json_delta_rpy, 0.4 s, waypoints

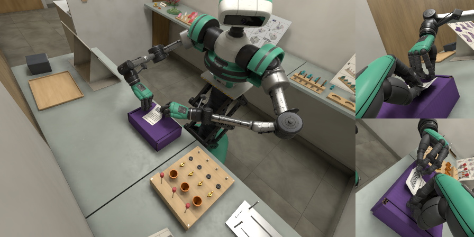R 509 -98 900, -2 14 -99, -20 97 14, 0, tips 12 42 118, 22 47 124, 3 48 123, -12 51 122, -28 53 109. L 470 -10 922, 25 -69 -68, -64 41 -65, 0, tips 13 -42 123, 23 -48 125, 5 -53 125, -10 -43 56, -22 -42 51. Base. Camera 896 490 1574, -50 -47 -73, -76 65 11

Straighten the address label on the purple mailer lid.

{"right": {"position": {"x": -0.1, "y": -1.2, "z": -6.4}, "rotation": {"roll": -0.1, "pitch": 0.4, "yaw": 0.0}, "thumb": {"thumb_x": -1.0, "thumb_y": -0.9, "thumb_z": 1.0}, "index": {"index_x": 0.9, "index_y": 2.2, "index_z": 0.9}, "middle": {"middle_x": -1.0, "middle_y": 4.6, "middle_z": 3.0}, "ring": {"ring_x": 0.0, "ring_y": 0.1, "ring_z": 0.1}, "little": {"little_x": 0.1, "little_y": 0.0, "little_z": 0.0}}, "left": {"position": {"x": -1.2, "y": -2.7, "z": -3.1}, "rotation": {"roll": 0.0, "pitch": 0.2, "yaw": -0.2}, "thumb": {"thumb_x": 2.6, "thumb_y": -9.0, "thumb_z": -3.0}, "index": {"index_x": -1.1, "index_y": 4.4, "index_z": -1.4}, "middle": {"middle_x": 0.1, "middle_y": 6.0, "middle_z": -3.0}, "ring": {"ring_x": -0.1, "ring_y": -0.3, "ring_z": -0.3}, "little": {"little_x": 0.7, "little_y": 0.9, "little_z": 0.8}}, "base": {"forward": 0.0, "left": 0.1, "turn_left": 0.0}}
